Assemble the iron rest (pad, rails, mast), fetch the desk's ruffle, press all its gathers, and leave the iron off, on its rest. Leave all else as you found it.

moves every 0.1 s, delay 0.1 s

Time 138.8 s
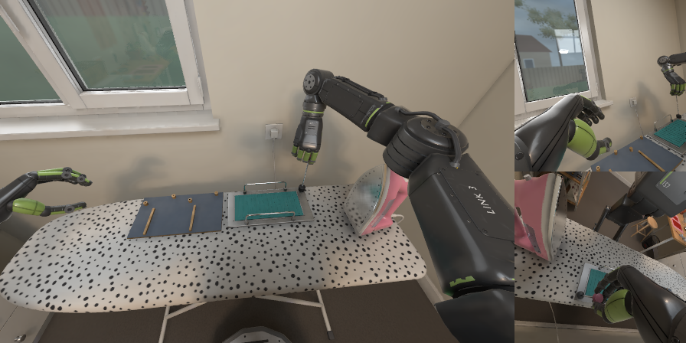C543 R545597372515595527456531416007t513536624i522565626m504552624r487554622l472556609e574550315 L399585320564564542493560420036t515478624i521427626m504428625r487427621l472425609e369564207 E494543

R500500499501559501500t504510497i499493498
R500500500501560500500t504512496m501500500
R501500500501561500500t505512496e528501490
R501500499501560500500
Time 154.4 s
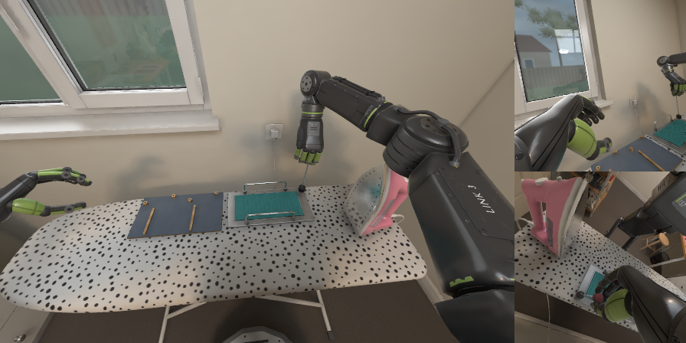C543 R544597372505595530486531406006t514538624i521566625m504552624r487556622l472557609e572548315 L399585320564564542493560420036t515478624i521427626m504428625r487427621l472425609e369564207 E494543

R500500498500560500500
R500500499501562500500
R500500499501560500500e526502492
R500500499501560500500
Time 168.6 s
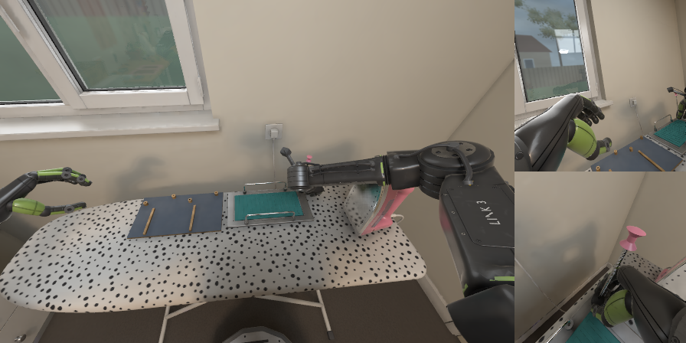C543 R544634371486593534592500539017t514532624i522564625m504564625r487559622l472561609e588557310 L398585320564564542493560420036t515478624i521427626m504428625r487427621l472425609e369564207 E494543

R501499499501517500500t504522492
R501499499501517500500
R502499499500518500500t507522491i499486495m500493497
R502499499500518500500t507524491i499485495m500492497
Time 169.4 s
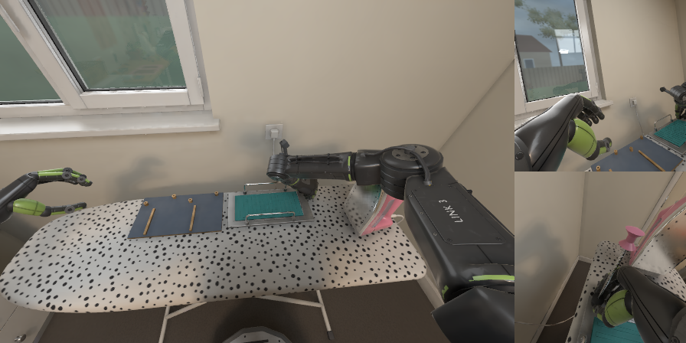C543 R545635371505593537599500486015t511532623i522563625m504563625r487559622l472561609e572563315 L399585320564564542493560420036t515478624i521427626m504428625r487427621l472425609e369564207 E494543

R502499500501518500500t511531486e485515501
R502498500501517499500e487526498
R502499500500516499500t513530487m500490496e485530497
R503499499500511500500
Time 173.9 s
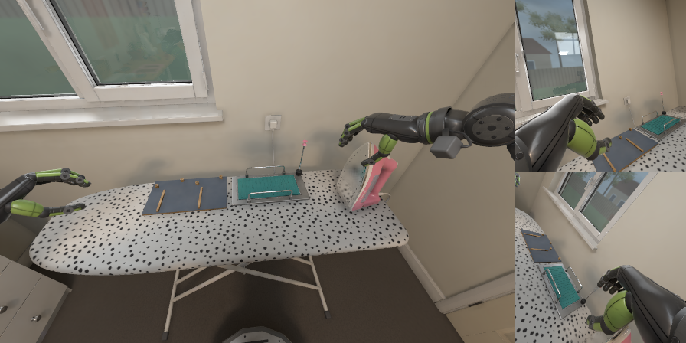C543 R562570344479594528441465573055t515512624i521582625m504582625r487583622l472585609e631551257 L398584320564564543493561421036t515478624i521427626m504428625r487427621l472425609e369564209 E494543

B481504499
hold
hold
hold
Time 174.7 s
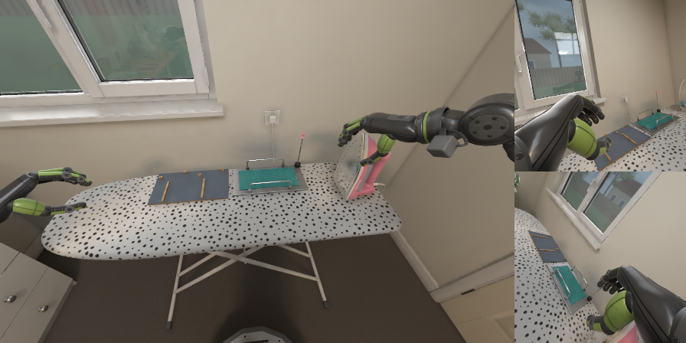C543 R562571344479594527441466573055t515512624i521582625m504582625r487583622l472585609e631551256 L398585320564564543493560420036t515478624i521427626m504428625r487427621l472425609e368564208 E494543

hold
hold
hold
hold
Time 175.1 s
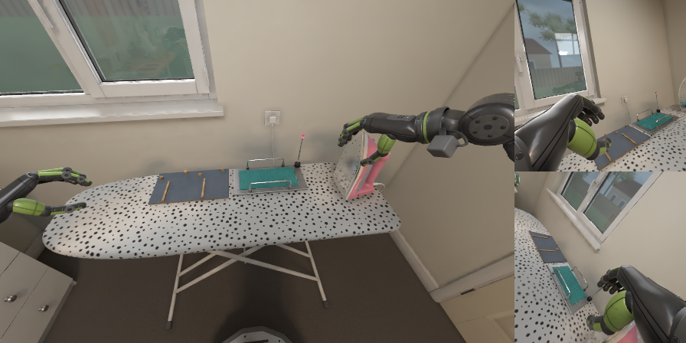C543 R562571344479594527441466573055t515512624i521582625m504582625r487583622l472585609e631551256 L398585321564564543493560420036t515478624i521427626m504428625r487427621l472425609e368564208 E494543

hold
Re500505501 Le501500500
hold
Re500506501 Le500499500
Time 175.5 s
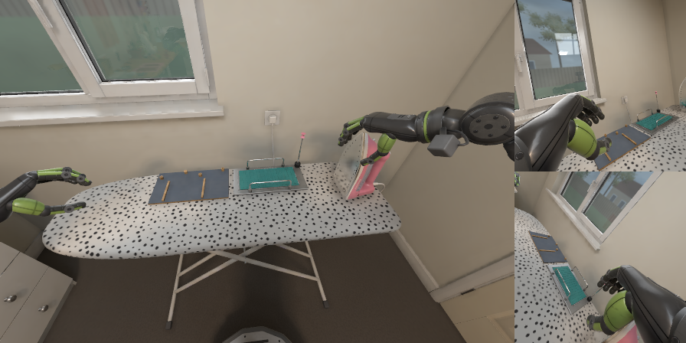C543 R562571344479594527441466573055t515512624i521582625m504582625r487583622l472585609e631552256 L398584321564564543493560420036t515478624i521427626m504428625r487427621l472425609e368563208 E494543

hold
Re500506501 Le500499500
hold
Re500506501 Le501500500
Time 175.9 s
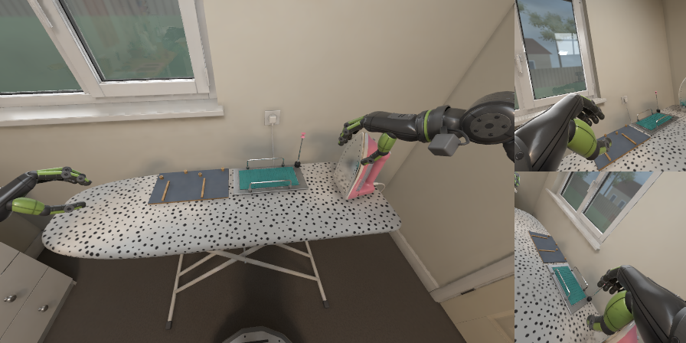C543 R562571344479594527441466573055t515512624i521582625m504582625r487583622l472585609e631554257 L398585321564564542493560420036t515478624i521427626m504428625r487427621l472425609e368563208 E494543

hold
Re499508502 Le500499500
Re498511503
Re499510502
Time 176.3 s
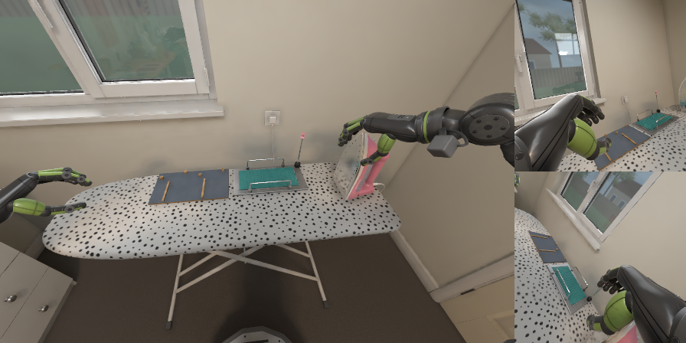C543 R562571344479594527441466573055t515512624i521582625m504582625r487583622l472585609e631558258 L398585321564564543493560420036t515478624i521427626m504428625r487427621l472425609e368564208 E494543

Re499510502
Re498513504
Re496517507
Re495521508
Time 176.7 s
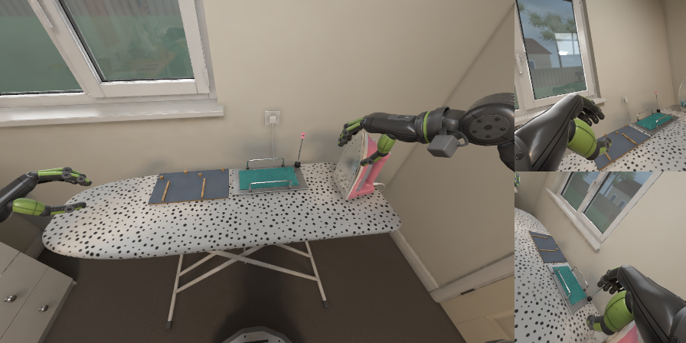C543 R562571344479594527441466573055t515512624i521582625m504582625r487583622l472585609e630563260 L398585321564564542493560420036t515478624i521427626m504428625r487427621l472425609e368563208 E494543

R501499500e493526510
Re490530513
R501499499e487534514
R501499499500501500500e483535516
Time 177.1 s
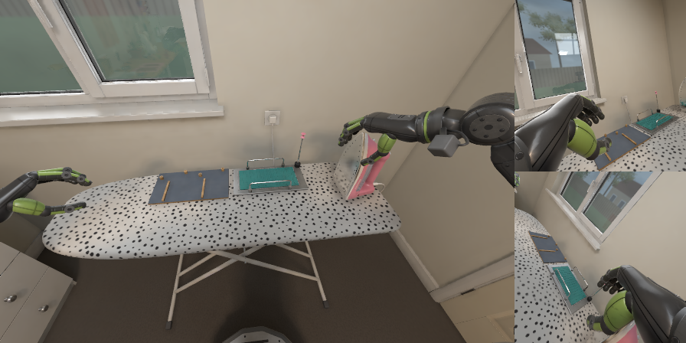C543 R562571344479594527441466573055t515512624i521582625m504582625r487583622l472585609e627572263 L398585321564564543493560420036t515478624i521427626m504428625r487427621l472425609e368563208 E494543

Re480534518
R500499499500500500500e476533520
Re474530521
Re480520516
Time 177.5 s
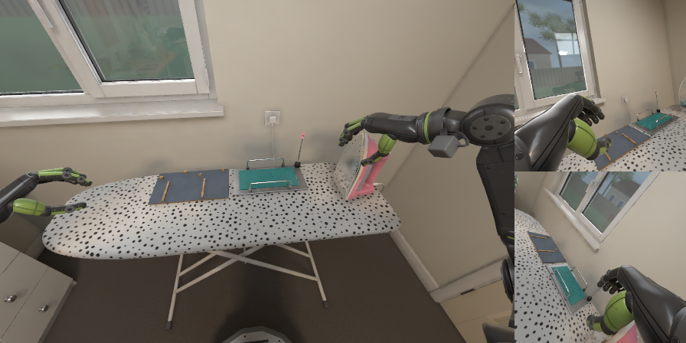C543 R562571344479594527441465573055t515512624i521582625m504582625r487583622l472585609e618587271 L398585321564564542493560420036t515478624i521427626m504428625r487427621l472425609e368564208 E494543

hold
R501499499
hold
hold
R504502499500502503500
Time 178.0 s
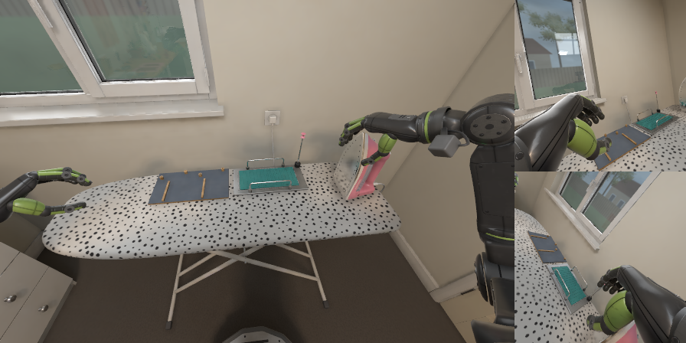C543 R562571344479594527441466573055t515512624i521582625m504582625r487583622l472585609e613592275 L398585321564564542493560420036t515478624i521427626m504428625r487427621l472425609e368563208 E494543

R508506498499504507500
R513510496499506511500
R516513495499507514500
R518515495498508516500
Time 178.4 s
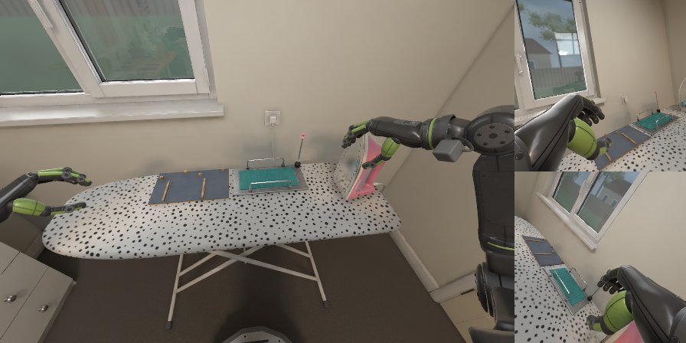C543 R565573344472592528449461577055t515512624i521582625m504582625r487583622l472585609e613597270 L398585321564564542493560420036t515478624i521427626m504428625r487427621l472425609e368563208 E494543

R519516495498509516500
R519516495498509516500
R518516494498509516500
R518516495498509516500
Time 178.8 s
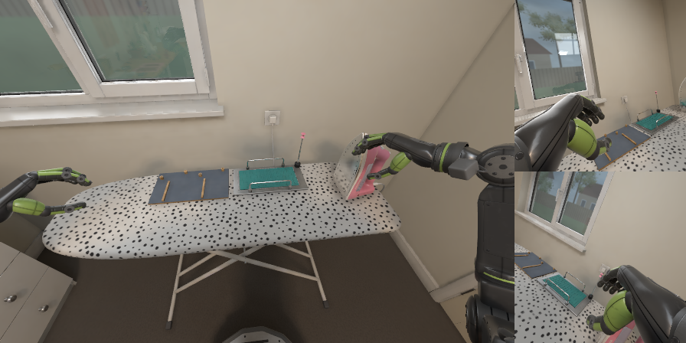C543 R573581342452582531472452583055t515512624i521582625m504582625r487583622l472585609e606611257 L398585321564564543493560420036t515478624i521427626m504428625r487427621l472425609e368563208 E494543

R518516495498509516500e478523482
R519517495498509516500
R519518496498509516500
R521517498498509516500
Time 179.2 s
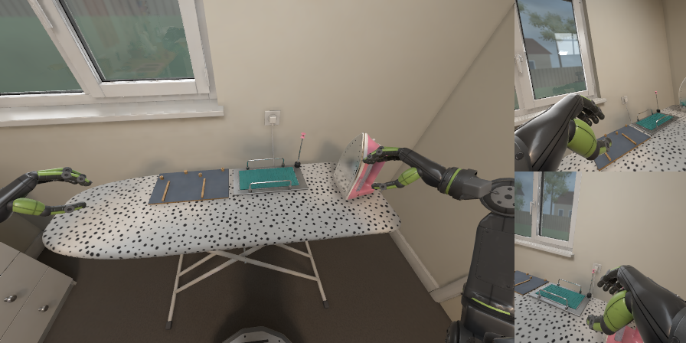C543 R580588340438569537496450587055t515512624i521582625m504582625r487583622l472585609e596621249 L398585321564564543493560420036t515478624i521427626m504428625r487427621l472425609e368563208 E494543

R523517499498509516500
R525519501498509516500
R526519502498509516500
R529520503498509517500
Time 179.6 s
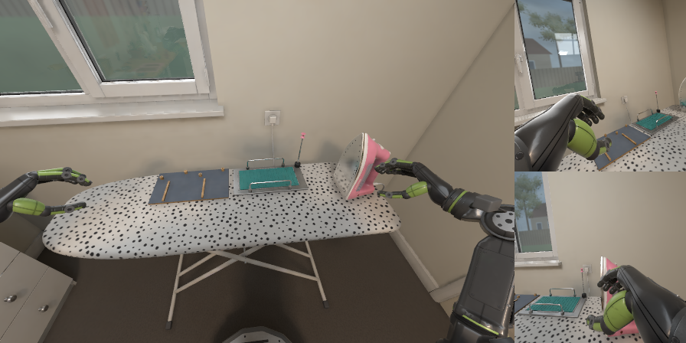C543 R588594340429556543516454587055t515512624i521582625m504582625r487583622l472585609e590624246 L398585321564564543493560420036t515478624i521427626m504428625r487427621l472425609e368564208 E494543

R531521505498509517500
R532521506498509516500
R534521507498509516500
R534521508498509516500
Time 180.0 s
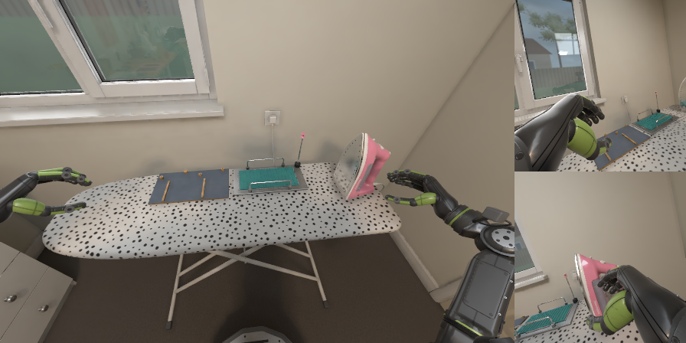C543 R603603343423536553541465584055t515512624i521582625m504582625r487583622l472585609e585627246 L398585321564564543493560420036t515478624i521427626m504428625r487427621l472425609e368564208 E494543

R534522508498509516500
R534521508498509516500
R533521509498509516500
R526519513498509515500
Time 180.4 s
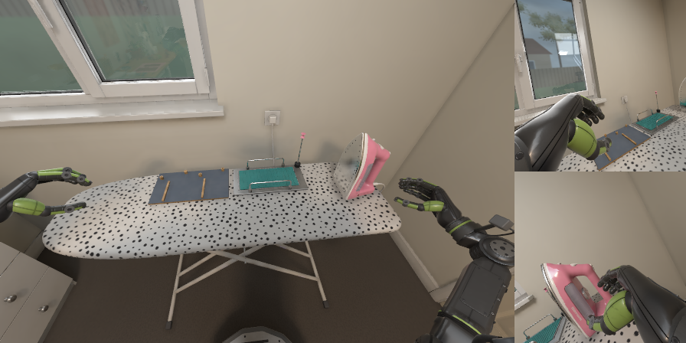C543 R616611346423520561557477579055t515512624i521582625m504582625r487583622l472585609e585627249 L398585321564564543493560420036t515478624i521427626m504428625r487427621l472425609e368563208 E494543

R518519519498508514500
R505516528498507513500
R493512535499507511500
R489508532499505508500
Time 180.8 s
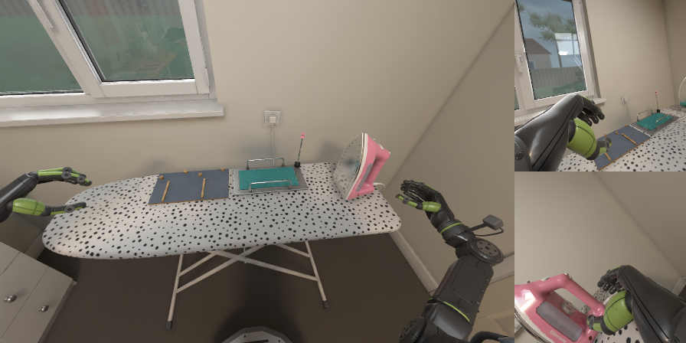C543 R624619355428505569569493572055t515512624i521582625m504582625r487583622l472585609e584626256 L398585321564564543493560421036t515478624i521427626m504428625r487427621l472425609e368564208 E494543

R491505523499503505500
R496502511
R499501503500501501500
hold
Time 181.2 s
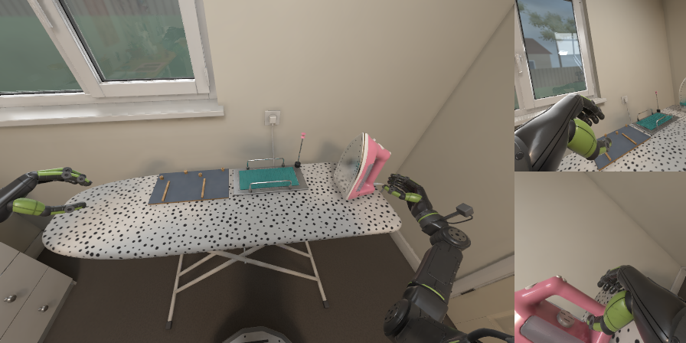C543 R621621365431500573573500569055t515512624i521582625m504582625r487583622l472585609e580625262 L398585321564564542493560420036t515478624i521427626m504428625r487427621l472425609e368563208 E494543

hold
hold
R500499499
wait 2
R496499504
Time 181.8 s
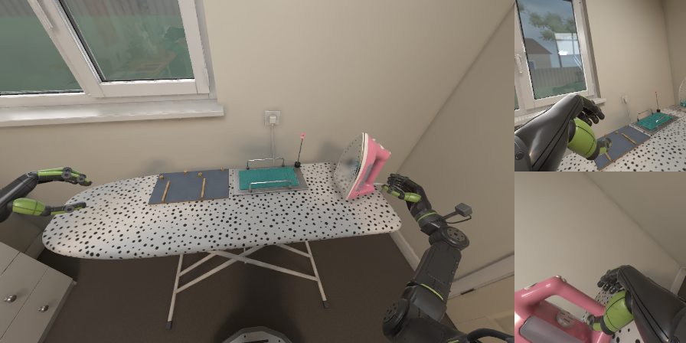C543 R620621365432500573573500568055t515512624i521582625m504582625r487583622l472585609e580625262 L398585321564564543493560420036t515478624i521427626m504428625r487427621l472425609e368563208 E494543

R491498510
R487497514
R485497516
R485498516
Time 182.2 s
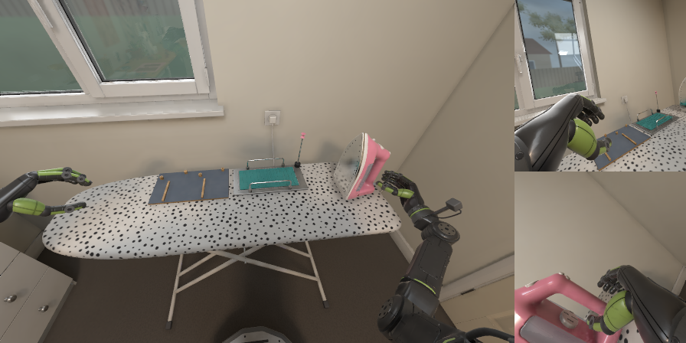C543 R615621371431500573573500569055t515512624i521582625m504582625r487583622l472585609e577625265 L398585321564564542493560420036t515478624i521427626m504428625r487427621l472425609e368563208 E494543

R486499515t500504500i500495500m500495500r500495500l500496500
R488500513t501510499i500496500m500498500l500495500
R489500511t500504500i500496500m500496500l500497500
R490499510t501510499i500495500l500498500
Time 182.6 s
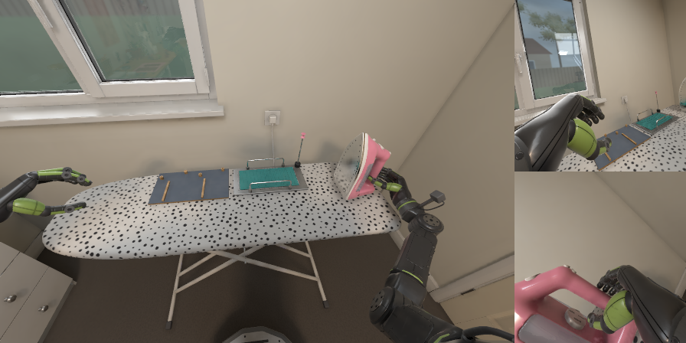C543 R610621376432500573573500568046t515517624i521579625m504579625r487579622l472581609e575625268 L398585321564564542493560420036t515478624i521427626m504428625r487427621l472425609e368563208 E494543

R492499508t501519496i500489498m500494499
R496499504t500498500i501500500m500499500
R499499501i500503500
Ri500506501
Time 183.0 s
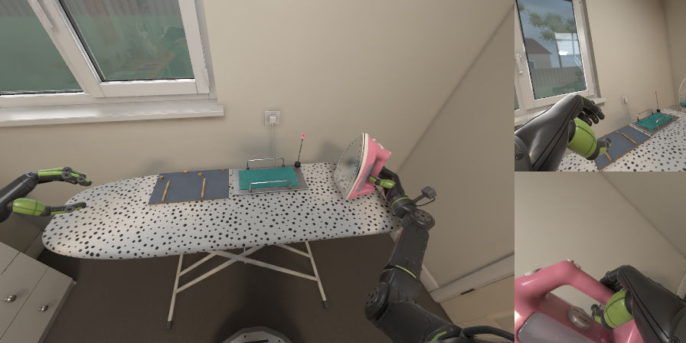C543 R607621380432500573573500568038t515522623i521575625m504576625r487578622l472580609e573624270 L398585321564564542493560420036t515478624i521427626m504428625r487427621l472425609e369563208 E494543

hold
Rt500504500i500496500m500496500r500495500l500496500
hold
Ri500495500m500496500r500495500l500496500
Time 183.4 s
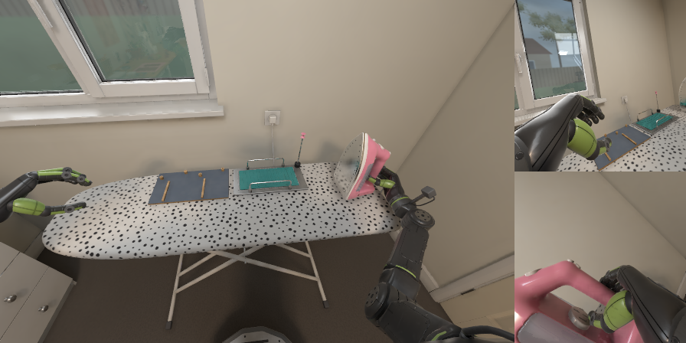C543 R607621380432500573573500568038t515521624i521574625m504574625r487575622l472577609e573624270 L398585321564564542493560420036t515478624i521427626m504428625r487427621l472425609e368563208 E494543

Rt500503500i500495500m500496500r500495500l500496500
Rt500503500i500496500m500496500r500495500l500496500
Ri500496500m500496500r500495500l500496500
Rt500503500i500496500m500496500r500495500l500495500
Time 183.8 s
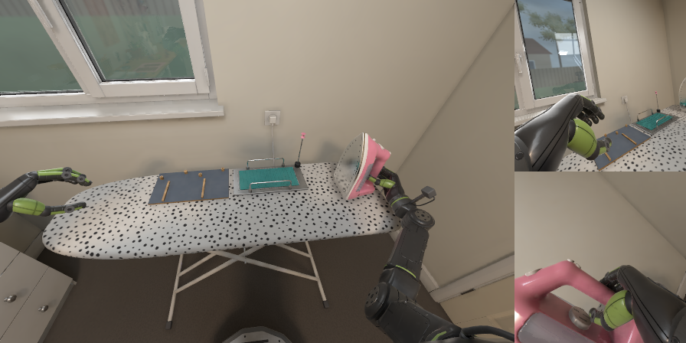C543 R607621380432500573573500568031t515524624i521569625m504570625r487569622l472573609e573624270 L398585321564564542493560420036t515478624i521427626m504428625r487427621l472425609e368563208 E494543

Rt500503500i500496500m500496500r500495500l500495500
Ri500496500m500496500r500495500l500495500
Rt500503500i500496500m500496500r500495500l500500499
Rt500503500i500496500m500496500r500495500l500501500
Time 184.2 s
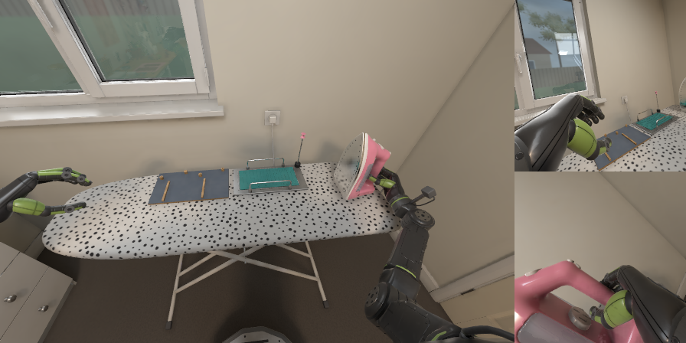C543 R607621380432500573573500568023t515527624i521565625m504565625r487563622l472569610e573624270 L398585321564564542493560420036t515478624i521427626m504428625r487427621l472425609e368563208 E494543

Rt500503500i500495500m500496500r500495500
Rt500503500i500495500m500496500r500495500
Rt499504500i500501500m500496500r500495500
Ri500500499m500496500r500494500
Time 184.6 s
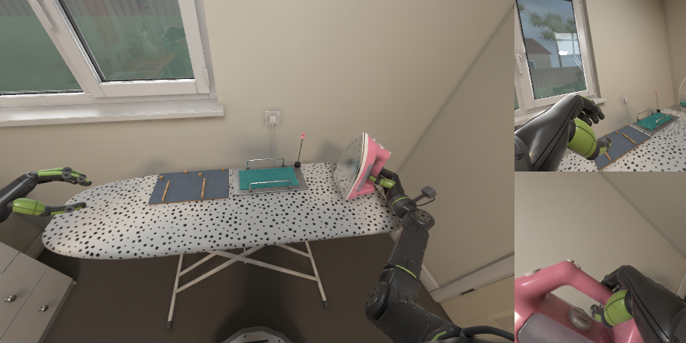C543 R607621380432500573573500568016t516530624i521561626m504560625r487558622l472570610e573624270 L398585321564564542493560420036t515478624i521427626m504428625r487427621l472425609e368563208 E494543

Rt500504500m500496500r500500499
Rt500504500m500495500
Ri500501500m500495500r501501499
Rt500504500m500495500
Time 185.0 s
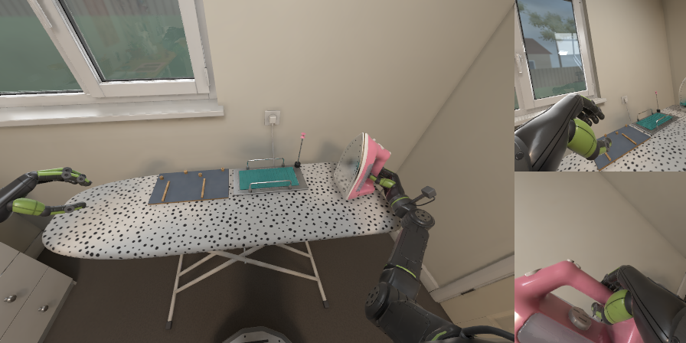C543 R607621380431500573573500569008t515535624i521562625m504555625r487558621l472570610e573624270 L398585320564564542493560420036t515478624i521427626m504428625r487427621l472425609e368563208 E494543

Rt500504500i500502500m500496500
Rm501500500
Rt500504500
Rt500504499i500498500m500497499l501499500
Rt501509496i500495499m500495498r500499499
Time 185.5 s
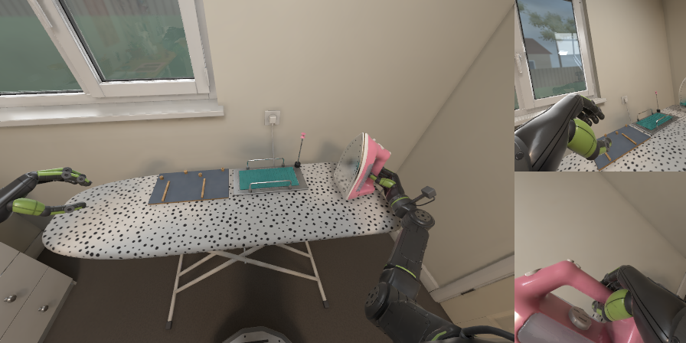C543 R607621380431500573573500569005t515538625i521564625m505554626r488558622l472570610e573624270 L398585320564564542493560420036t515478624i521427626m504428625r487427621l472425609e368564208 E494543

Rt502514494i500492498m500493497r500498499
hold
Rt501510497i499496499l500498499
Rt501509497
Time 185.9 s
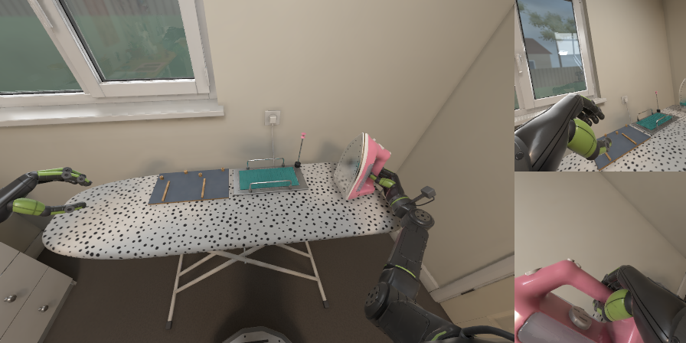C543 R607621380432500573573500568000t515541623i521560624m504552625r488557621l473569609e573624270 L398585320564564542493560420036t515478624i521427626m504428625r487427621l472425609e369563208 E494543

hold
R501499498499500499500t502513495i500495499m500494498r500498499
R499496498500500496500t503522489i500490496m501492496r500497499l500498500
R495493498501500493500t503524489i500489496m501491496
R490488497501500488500t503522490l500497500
R487484497501501484500t503520491m500491496r501497499
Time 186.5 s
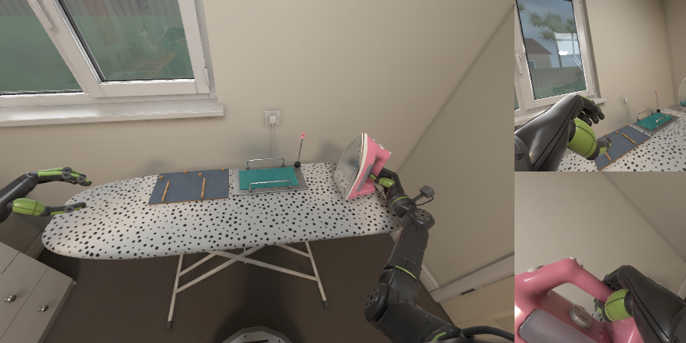C543 R605620379432505573573494569000t516544621i521558623m505551625r488556621l472569609e572625269 L398585320564564542493560420036t515478624i521427626m504428625r487427621l472425609e368563207 E494543

R484482497502501482500e501504489
R482483497502500481500l500497500e504503488
R482484497502499481500
R483483496501500482500
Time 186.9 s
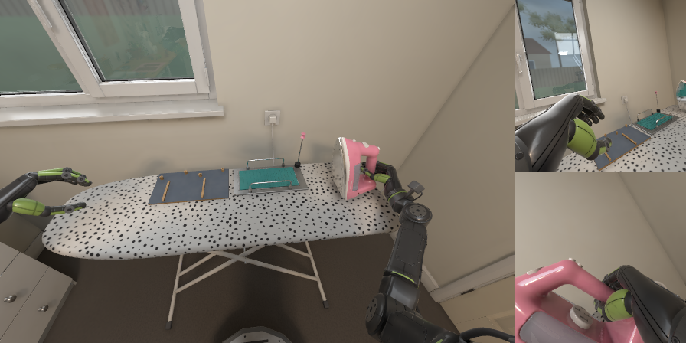C543 R598615379436522573568472568000t515543622i521558623m504550625r488555620l472568609e572627264 L398585320564564542493560420036t515478624i521427626m504428625r487427621l472425609e369564207 E494543

R482483496502500482500
R481482495502500481500t505522490i500492497m501493496l501496500
R480483495502500482500
R480481495502500482500e502502494
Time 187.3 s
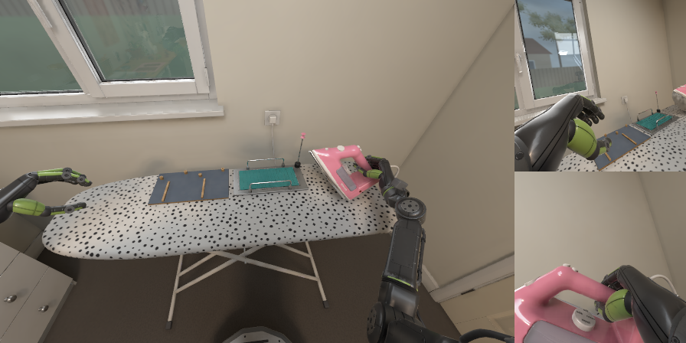C543 R590610377445538574557452567000t512542622i521556623m504549624r488554620l473568609e571628260 L398585320564564542493560420036t515478624i521427626m504428625r487427621l472425609e368564207 E494543

R479482494502500482500t508523490i499494498l499496499e507501493
R479481494502500482500e504501495
R478482494502499483500
R479483495501500483500m501494497r499500500l498498500
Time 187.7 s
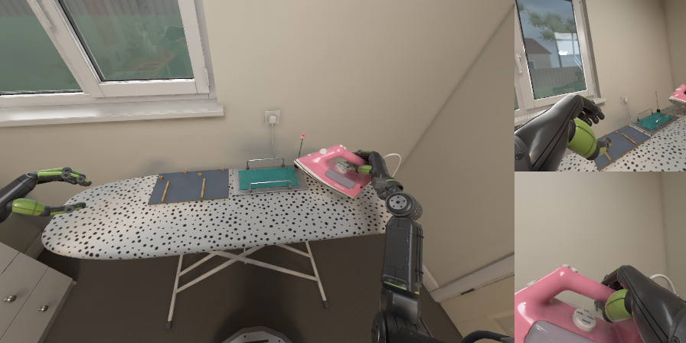C543 R580604376458550575541436565000t513542622i520557623m504549624r488554620l473566609e572629258 L398585320564564542493560420036t515478624i521427626m504428625r487427621l472425609e368564207 E494543

R479485495501500482500
R480484495502500483500e500500500
R480487495502499483500e506499499
R480488495502499482500t508523490i500492498l498498500e503499501
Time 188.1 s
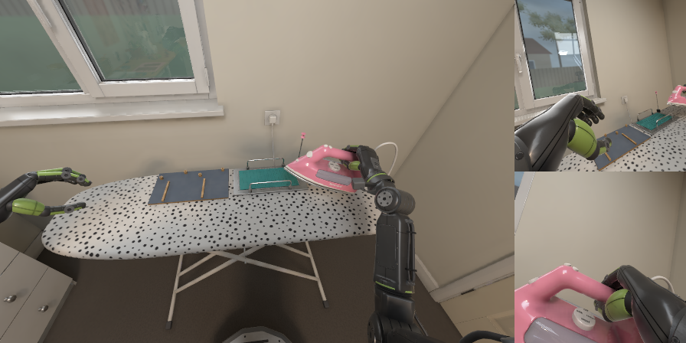C543 R573600375471557576524427564000t514543622i520557623m504549624r488554620l473566609e571629258 L398585320564564542493560420036t515478624i521427626m504428625r487427621l472425609e368563207 E494543

R481489495501500482500e497500503
R479489496501500483500e494500504
R473491496501500486500e494500503
R465492496501500490500t505522489i500490496l499498500e494500503
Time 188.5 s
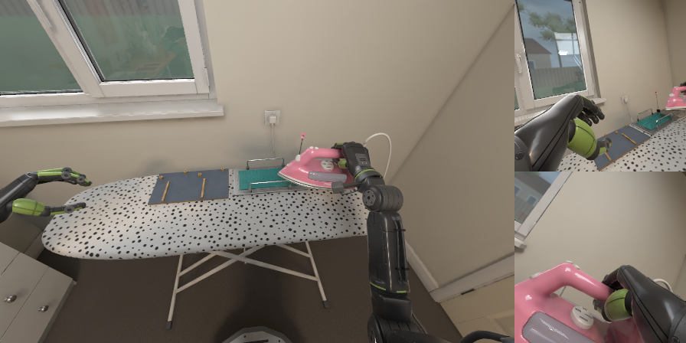C543 R564598374487562577504422563000t516543622i521558624m505549624r487554620l472564609e570629258 L398585320564564542493560420036t515478624i521427626m504428625r487427621l472425609e368564207 E494543

R456493496501499494500e490501505
R450494496e485501507
R447495496t503522490m500496498l501498500e482501508
R446494497499500500500e482499511
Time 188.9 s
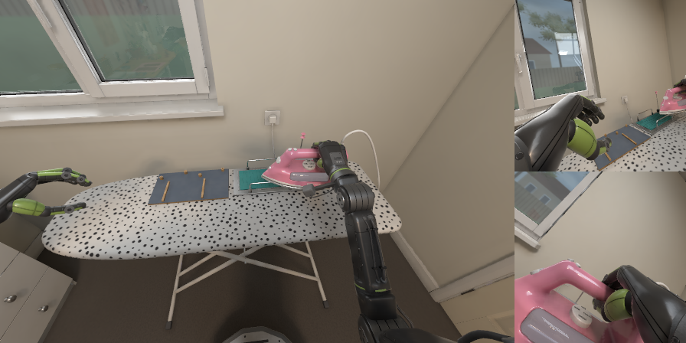C543 R543597373492562578495421562000t518543622i521557623m505548624r487554620l471563609e563630261 L398585320564564542493560420036t515478624i521427626m504428625r487427621l472425609e368564207 E494543

R451494503e487496518
R459495511t501522490i499492497l501498500e494492525
R470496525500500500500e503486534
R481496535e509480540
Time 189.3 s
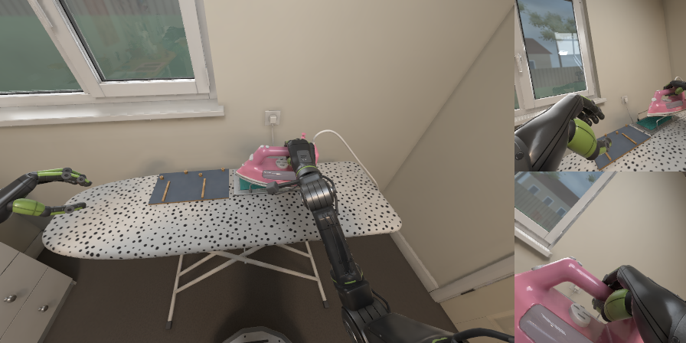C543 R523596377493562578495422562000t518543622i521557623m504548624r487554620l472562609e561626271 L398585320564564542493560420036t515478624i521427626m504428625r487427621l472425609e369564207 E494543

R490496532e510481534
R495495523t500521490l502498499e507484525
R499494510e505491514
Re502496506
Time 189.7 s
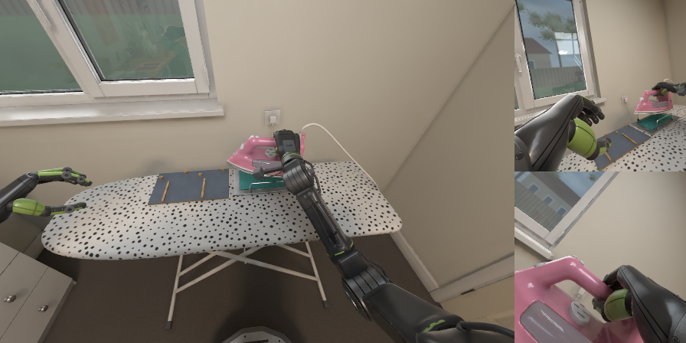C543 R519597389493562578495422562000t518543622i520557623m504548624r487554620l472561609e563621280 L399585320564564542493560420036t515478624i521427626m504428625r487427621l472425609e369563206 E494543

Rt499521490l501500500
hold
hold
R501496499
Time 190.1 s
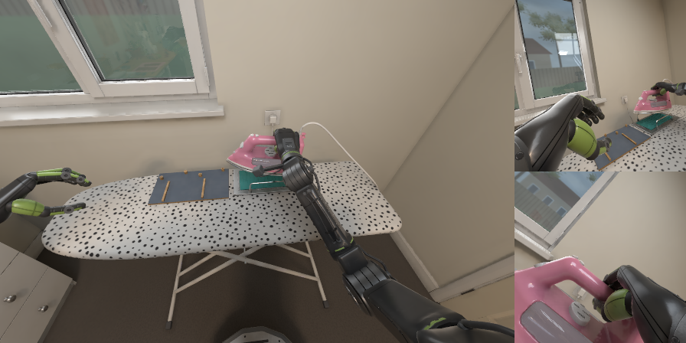C543 R519596390493562578495422562000t518543622i520557623m504548623r487554620l473561609e563620281 L398585320564564542493560420036t515478624i521427626m504428625r487427621l472425609e369564207 E494543

hold
Rt499521491m500497499
hold
hold
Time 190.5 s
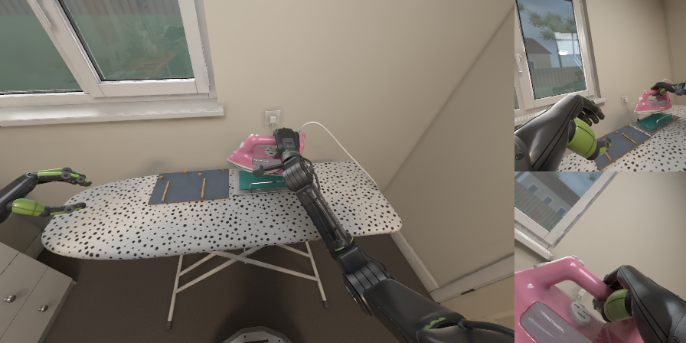C543 R519596390493562578495422562000t517543622i520557623m504548624r487554620l473561609e563620281 L398585320564564542493560420036t515478624i521427626m504428625r487427621l472425609e369564207 E494543

R500495497
hold
hold
R501495497t498521490
